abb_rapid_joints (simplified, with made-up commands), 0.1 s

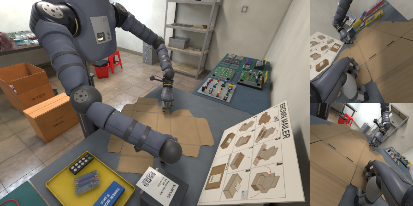R joints 49 28 -48 37 96 -87 -113, 546 -252 0, -3 13 -99, -28 95 13, 29, tips 16 16 107, 16 77 107, 6 44 74, -10 40 66, -21 39 60. L joints 49 39 -87 93 76 -28 -28, 457 47 0, 4 -13 -99, -28 95 -14, 28, tips 15 -17 107, 16 -77 107, 6 -44 74, -10 -40 67, -21 -39 60. Torso joints 767. Base. Camera 630 -656 557, -26 77 -58, 94 35 5
T_ROB_R: MoveAbsJ [49.0,27.6,-48.2,37.0,96.1,-87.4,-112.6], v10, fine, tool0;
T_ROB_R: g_MoveTo 29.3;
T_ROB_R: Set_thumb [15.5,16.0,106.8];
T_ROB_R: Set_index [16.1,76.9,107.5];
T_ROB_R: Set_middle [6.2,43.7,74.4];
T_ROB_R: Set_ring [-10.0,40.4,66.3];
T_ROB_R: Set_little [-21.5,39.4,59.8];
T_ROB_L: MoveAbsJ [49.4,38.7,-87.0,93.2,76.4,-27.9,-28.2], v10, fine, tool0;
T_ROB_L: g_MoveTo 28.5;
T_ROB_L: Set_thumb [15.3,-16.7,106.5];
T_ROB_L: Set_index [16.1,-76.7,107.5];
T_ROB_L: Set_middle [6.2,-43.7,74.0];
T_ROB_L: Set_ring [-9.8,-39.9,66.5];
T_ROB_L: Set_little [-21.3,-39.2,59.6];
Set_torso [767.5];
Set_base [0.0,0.0,0.0];

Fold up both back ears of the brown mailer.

T_ROB_R: MoveAbsJ [48.9,26.9,-48.2,36.3,96.2,-87.4,-112.8], v60, fine, tool0;
T_ROB_R: g_MoveTo 28.3;
T_ROB_R: Set_thumb [16.5,17.5,106.9];
T_ROB_R: Set_index [16.1,76.9,107.4];
T_ROB_R: Set_middle [6.2,43.7,74.5];
T_ROB_R: Set_little [-21.3,39.4,59.9];
T_ROB_L: MoveAbsJ [49.3,37.7,-87.0,92.0,77.1,-27.7,-29.0], v50, fine, tool0;
T_ROB_L: Set_thumb [15.6,-17.0,106.3];
T_ROB_L: Set_index [15.9,-76.7,107.3];
T_ROB_L: Set_middle [6.2,-43.9,74.4];
T_ROB_L: Set_little [-21.2,-39.2,59.7];
Set_torso [766.4];
Set_base [0.2,0.0,0.0];
